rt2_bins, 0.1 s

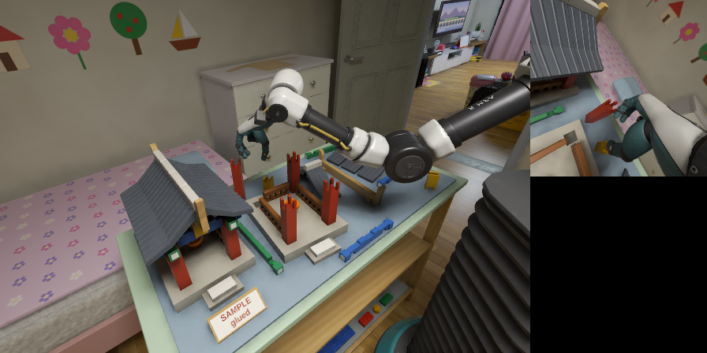R 653 -314 188, -3 -9 -100, 92 -38 1, 42, tips 14 18 124, 24 75 125, 6 75 125, -10 41 66, -21 39 60. Base. Camera 541 341 545, 11 -83 -55, -99 -8 -7

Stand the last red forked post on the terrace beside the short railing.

0 135 127 130 131 128 141 144 128 128 128 128 128 128 128 128 128 128 128 128 128 128 128 128 128 128
